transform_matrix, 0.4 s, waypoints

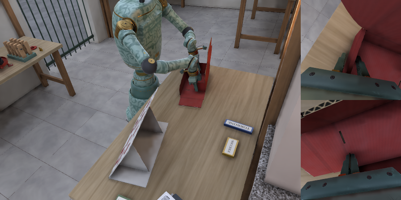R 524 -154 17, 19 2 -98, -12 99 0, 2. L 461 66 41, 33 8 -94, 32 -95 3, 32. Base. Camera 925 -1324 978, -43 64 -64, 87 48 -10
right matrix: -0.973 -0.123 0.193 0.524 -0.121 0.992 0.023 -0.154 -0.194 -0.001 -0.981 0.017; gripper: 0.002
left matrix: 0.889 0.323 0.326 0.461 0.314 -0.946 0.080 0.066 0.334 0.031 -0.942 0.041; gripper: 0.032
base: 0.000 0.000 0.000

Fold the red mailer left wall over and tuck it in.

right matrix: -0.974 -0.129 0.188 0.522 -0.128 0.992 0.017 -0.154 -0.189 -0.007 -0.982 0.006; gripper: 0.000
left matrix: 0.894 0.173 0.413 0.473 0.162 -0.985 0.063 0.066 0.417 0.010 -0.909 0.039; gripper: 0.009
